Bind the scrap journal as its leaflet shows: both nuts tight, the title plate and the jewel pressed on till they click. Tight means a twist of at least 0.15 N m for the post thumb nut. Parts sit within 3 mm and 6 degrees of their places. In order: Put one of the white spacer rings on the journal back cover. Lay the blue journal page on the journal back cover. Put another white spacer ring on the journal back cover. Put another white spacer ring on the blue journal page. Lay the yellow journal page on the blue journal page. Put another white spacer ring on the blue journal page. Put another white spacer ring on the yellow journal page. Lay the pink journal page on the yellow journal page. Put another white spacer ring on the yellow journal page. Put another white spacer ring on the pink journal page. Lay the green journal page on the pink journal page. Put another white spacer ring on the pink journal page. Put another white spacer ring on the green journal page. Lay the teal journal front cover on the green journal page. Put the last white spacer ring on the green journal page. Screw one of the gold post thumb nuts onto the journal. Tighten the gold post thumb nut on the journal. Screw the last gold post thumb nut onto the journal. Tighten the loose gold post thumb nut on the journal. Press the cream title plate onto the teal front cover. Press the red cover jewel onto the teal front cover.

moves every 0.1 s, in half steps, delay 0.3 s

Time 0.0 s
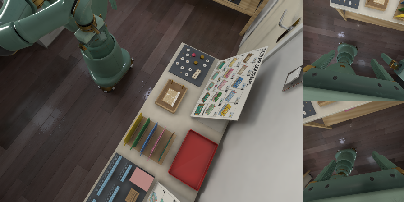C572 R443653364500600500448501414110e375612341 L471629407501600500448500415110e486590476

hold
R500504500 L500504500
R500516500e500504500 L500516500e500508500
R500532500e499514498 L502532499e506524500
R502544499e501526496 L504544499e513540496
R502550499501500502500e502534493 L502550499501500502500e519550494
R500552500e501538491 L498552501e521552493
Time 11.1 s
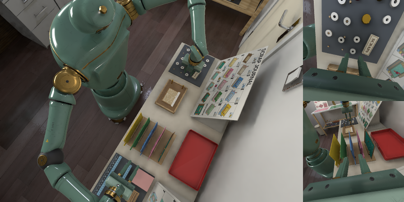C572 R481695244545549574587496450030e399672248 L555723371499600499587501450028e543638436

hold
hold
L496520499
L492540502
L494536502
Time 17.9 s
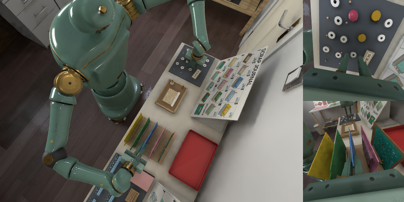C572 R491712266543550575587498451007e399680250 L561725381500600500587500450028e543642445

R499472503 L499528498501502497500
R498466501 L498526501
R498468501 L498518501500500500500
R498480501 L499510503
hold
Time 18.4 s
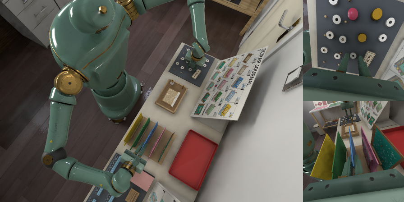C572 R491709266543550575587498451007e399679250 L561728381500600500587500450028e544644444

hold
L500500500500500500484
L500500500
R501498502
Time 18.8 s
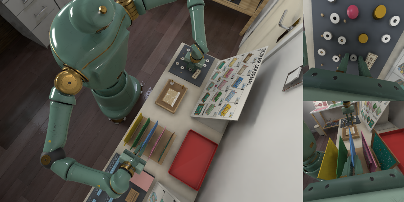C572 R491705266543550575587498451007e398678249 L560731381500600500587500450028e544645444

hold
L498500501500500500492
R498498501
hold
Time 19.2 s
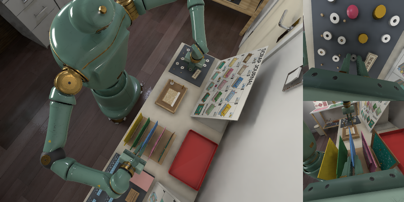C572 R491705266543550575587498451007e398678249 L561731381500600500586500450019e544645444

hold
R500472500 L500480500
R500442500 L496460495
R497414503 L485444471
R497400505503500501500 L474436445
R503416510511504507500 L466440425
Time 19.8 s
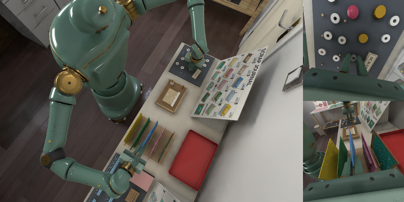C572 R491703266543550575587498451007e398677249 L561730381500600500586500450019e544644444

R510440520517508515500 L460450412
R513468527522510522500 L456462409
R514490531525512526500 L460472412
R514500531525512526500 L468486431
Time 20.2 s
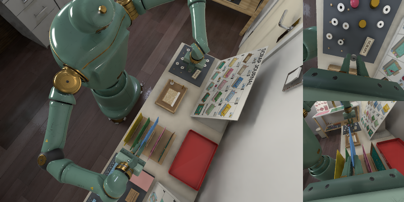C572 R491684267543549576586502449007e400673248 L556717370500600501587500450019e543638436

R511502528524510522500 L479498454
R506500519515506514500 L489500478
hold
hold
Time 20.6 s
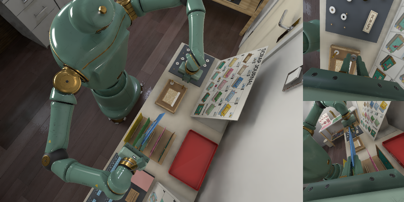C572 R494680273541544580579527445007e404674248 L548711351500600501587500450019e542635419

hold
R500500500 L499508496
L497516490
L496516493
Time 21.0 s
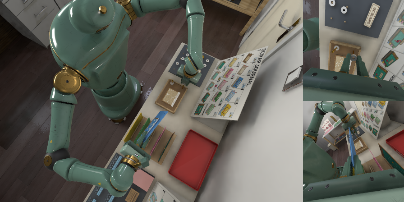C572 R495680276540541582575536445007e404674248 L546711348500600500587500450019e541636417

L497512499
R499498503 L499514503
L501518502
L500530500
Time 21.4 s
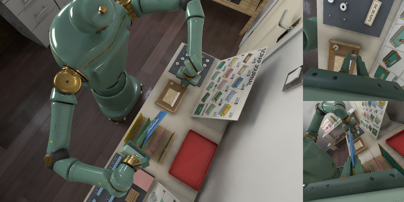C572 R495680275540541582575536445007e404675248 L546714347500600501587500450019e541637415

L498540501
L500546500
L500542500498500501515
L499524503498500501505
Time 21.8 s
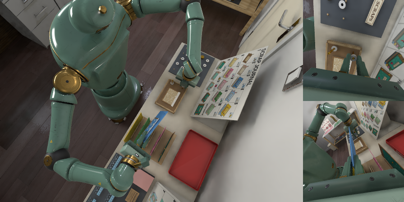C572 R495680276540541582575536445007e404675248 L546718347500600501587500450019e542640415

hold
hold
hold
hold
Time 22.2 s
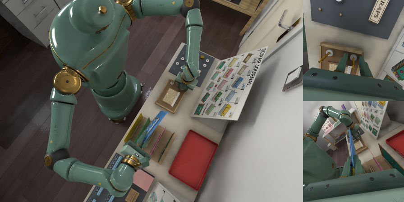C572 R495680275540541582575536445007e404675248 L546727347500600500587500450024e543645414

hold
L497472497
L491444490
L471428474
L450432461502500499540e477456467
L438456469502500499540e480466469
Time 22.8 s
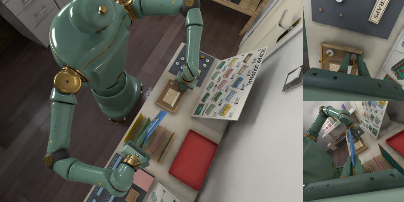C572 R495680275540541582575536445007e404675248 L546725347500600500587500450024e543644414

L439482486500500500540e488482483
L461494498500500500527
hold
hold
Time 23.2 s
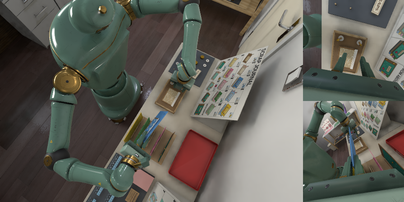C572 R495680275540541582575536445007e405675248 L536711340501600500587500450056e539635409

hold
hold
hold
R502500506503502503500 L498482501
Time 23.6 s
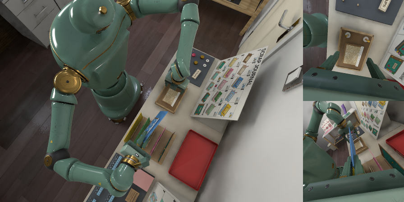C572 R495680275540541582575536445007e405675248 L531711339501600500587500450083e538634408

R504500511509506510500 L500462500
R506500519516508516500 L499434496497502499500
R510502526519510521500 L496412489494506495503
R513504529522512524500 L495412470491514490500
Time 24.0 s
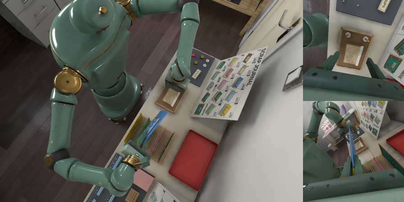C572 R496681276540541582574538445007e405675248 L531708339501600500587500450083e538633408

R513504529525512526500 L493424452486522483495
R515504529527512525500 L491440444483526480500
R516504531525512526500 L486452444481526481500
R514504531525512526500 L474462439481526481500
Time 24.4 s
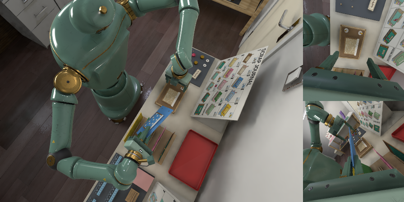C572 R498681282541535584561559447007e406677248 L531690334506600494582492444086e534625409

R513504529525512526500 L460472435481526481506
R513502527522512524500 L440484435482524483500
R514502525522512522500 L427496441485520486504
R510502520517510515500 L438502457490514488500
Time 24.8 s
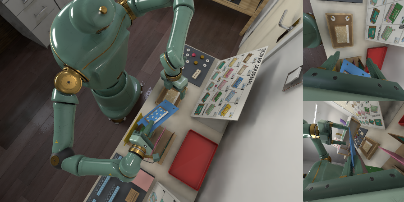C572 R502683289542527587542579455007e407680249 L527680321518596478566472431081e529620404

R506502513511506509500 L460502473494508494500
R502500508504502505500 L482500489495504497500
R499498504501500502500 L495500497
hold
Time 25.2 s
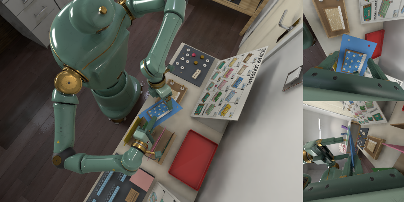C572 R504683293545521587526590465007e408682249 L513679309524591467553459426089e523618395

hold
hold
hold
L509514495500502500500
L517528486497504499500
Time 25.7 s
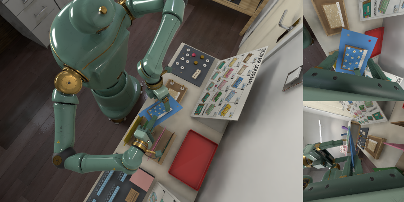C572 R505683294545521587524591466007e408682250 L512679308525591465552458426089e522618394

R500500500 L514528485
L508520491
L501510497
L500502500
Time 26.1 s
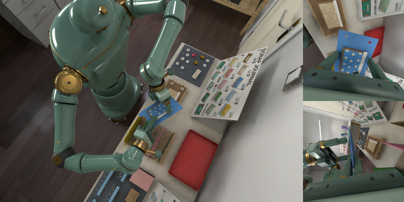C572 R505683294545521587524591465007e408682250 L515684306524590464550457425089e524621393

hold
L498500501500500500478
hold
hold
hold
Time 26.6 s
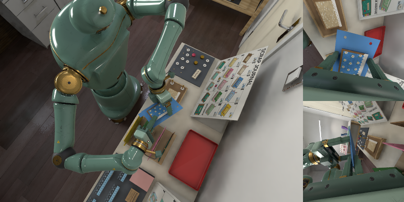C572 R505683294545521587524591465007e408682250 L515686305524590464550457425089e524622392

hold
hold
R501498502500500500523
hold
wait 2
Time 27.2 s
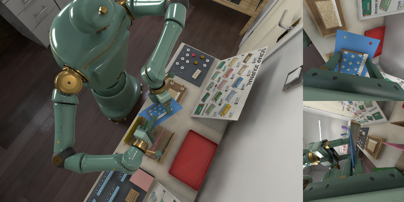C572 R505683294545521587524591465007e408682250 L515686305524590464550456425075e524622392

R494498494 L506500513
R487494479 L517506534
R476488457 L528516554503496503500
R462482432499500498500 L531532566511486509500
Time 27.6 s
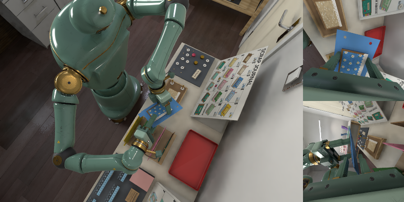C572 R505683294545521587524591465030e408682250 L515686305524590464550457425075e524623392

R457480423493496492500 L529544564517478514500
R462484432482490483500 L524546555520476517500
R470488445476488476500 L521544548521474519500
R473490456475488474500 L518544545519472519500
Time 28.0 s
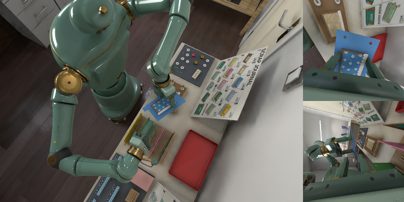C572 R500681284546521587525590465030e403679249 L521690316523592468555461426075e529623400

R475490460475488474500 L517544547519472519500
R478492463475488474500 L521544552519474519500
R482492470481490479500 L525540551516478516500
R490494480487492485500 L525532547512482513500
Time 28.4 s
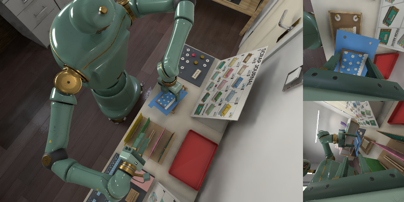C572 R492678271543527586542579455030e401676248 L525701327514598486573480435075e534628402

R493496490491496492500 L517520534507488510500
hold
R498498501
hold
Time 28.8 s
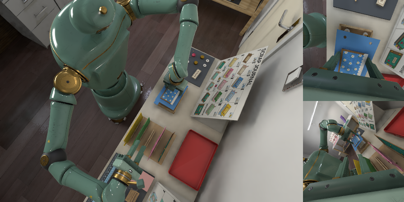C572 R489677264541532585557564448030e402674248 L531710338502600499585498448075e538634407

L500498500
L501500502500498500500
L501506502
L500510500
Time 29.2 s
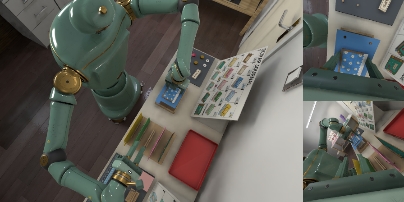C572 R488677263541533585558562447030e402673248 L531711340500600501586500449075e539635408

L500512500
L500512500
L500514500
L501522502
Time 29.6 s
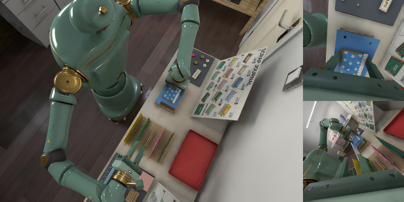C572 R488677263541533585558562447030e402673248 L532712340500600501587500450075e539636408

L499532503
L498538501
L500546500e505522494
L500530500498500501514
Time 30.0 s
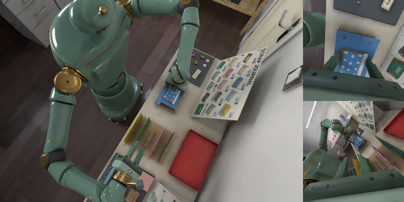C572 R488677263541533585558562447030e402673248 L532716340500600501587500450075e539638407

L498512501497500499508
L501504502500500500500
hold
hold
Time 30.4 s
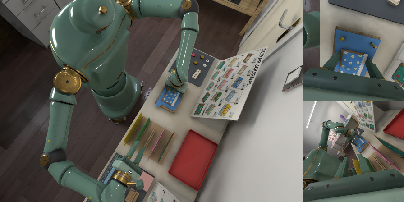C572 R488677264541533585558562447030e402673248 L532724340500600500587500450086e540642406

hold
R484506497494496494500 L498482501
R468514491488494487500 L499462503
R452518488481492481500 L500438515
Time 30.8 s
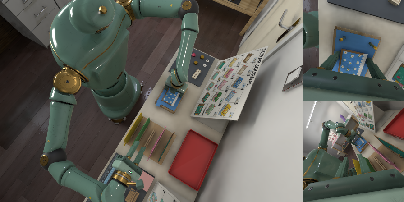C572 R488677263541533585558562447030e402673248 L532725340500600500587500450083e540642406

R443522487478488476500 L504428532500500500464
R439526486475488474500 L510452566
R438528484475488474500 L518484595500500500460
R439528486475486474500 L519504607500500500481
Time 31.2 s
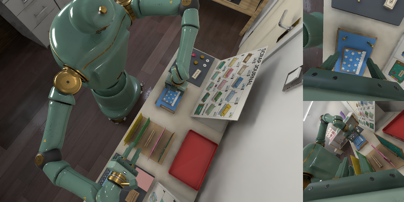C572 R482680261541536583565552445030e396672249 L532717341500600500587500450083e540638408

R441530487473488475500 L520514609
R450540495473488475500 L519528605
R458550505476488476500 L517542601
R473554515481490481500 L516548598
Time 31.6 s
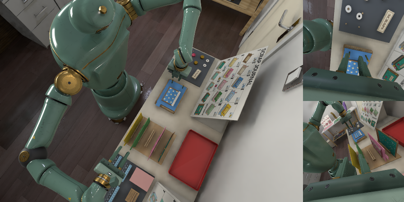C572 R469686258542543580579526445030e383667251 L535711359500600499587499450028e541633428

R486546517485492486500 L514546590e492536580
R493526513491496492500 L510536566e490532562
L507524542e494530540
L502510520e497518518
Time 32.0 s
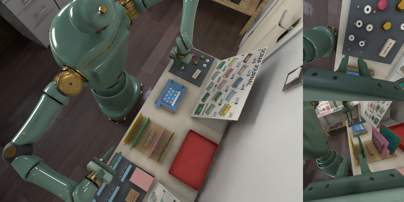C572 R460697259544548576586502449030e374660255 L539719381500600499587499450028e541638449

L500502506502500499500e500504500
Le501498496
hold
R500500500 L500502500
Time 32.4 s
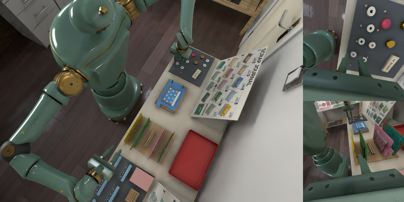C572 R459700260544550575587497450030e373659256 L541725392500600500587500450028e539644459

L500514500
L498528501
L498528501
L500520500
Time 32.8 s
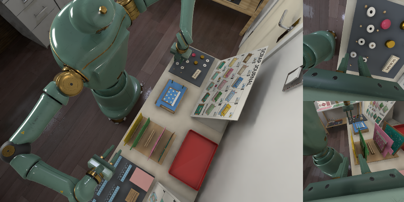C572 R459700260544550575587497450030e373659256 L541725392500600500587500450028e539644459

L500510500500502500500
hold
L498498501500500500500
L498498501500500500484
